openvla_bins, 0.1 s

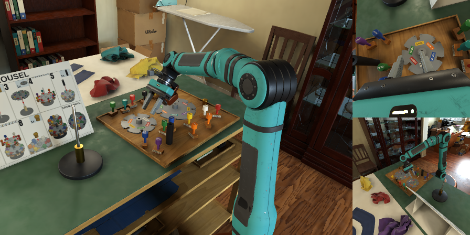R -116 -35 1209, -50 87 -1, -73 -41 55, 42. Camera 1523, 7 -85 -53

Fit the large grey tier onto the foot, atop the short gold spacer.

141 121 144 128 128 128 98
